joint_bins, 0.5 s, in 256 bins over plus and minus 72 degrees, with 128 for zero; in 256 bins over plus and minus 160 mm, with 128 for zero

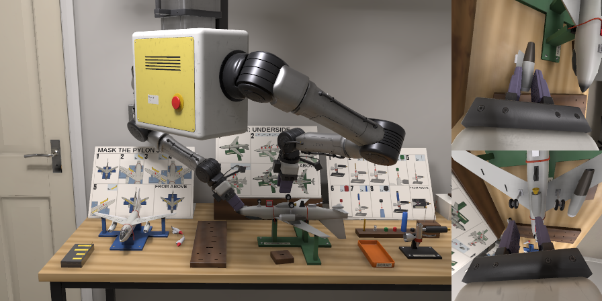R joints 58 35 -94 122 -129 72 -51, 361 -61 206, 9 23 -97, -62 -75 -24, 31. L joints 32 51 -90 114 14 -27 -131, 327 122 98, 32 -61 -73, -70 -67 25, 20. Torso joints 692. Base. Camera -791 -967 643, 68 70 -21, 72 -69 0

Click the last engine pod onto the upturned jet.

121 115 130 110 114 102 117 84 139 122 135 131 163 129 152 1 128 128 128 128
